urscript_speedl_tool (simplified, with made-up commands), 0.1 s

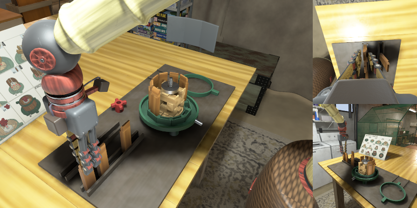R -154 429 322, 0 100 0, -84 0 55, 25. Camera 558, 1 63 78, 100 -2 0

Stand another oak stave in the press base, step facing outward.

speedl(in_tool([0.000, 0.000, 0.000, 0.00, 0.00, 0.00]), a=5)
rq_move(255)
